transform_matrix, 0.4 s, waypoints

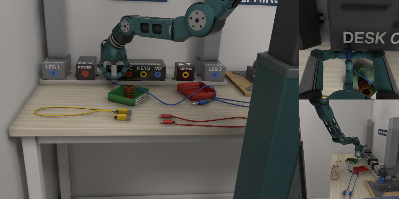R 494 373 813, 25 -2 -97, -51 -85 -11, 11, tips 0 -15 136, 12 7 136, -11 6 131. Base. Camera -620 409 1189, 91 -14 -38, -14 -99 4
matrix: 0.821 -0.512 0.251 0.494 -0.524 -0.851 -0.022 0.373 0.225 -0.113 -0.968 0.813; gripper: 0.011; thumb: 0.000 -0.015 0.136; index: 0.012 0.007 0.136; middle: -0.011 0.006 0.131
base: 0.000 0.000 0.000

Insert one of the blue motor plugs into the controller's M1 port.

matrix: 0.822 -0.503 0.269 0.510 -0.516 -0.856 -0.026 0.373 0.243 -0.117 -0.963 0.811; gripper: 0.000; thumb: 0.000 0.007 0.119; index: -0.015 -0.008 0.109; middle: 0.009 -0.006 0.114
base: 0.000 0.000 0.002
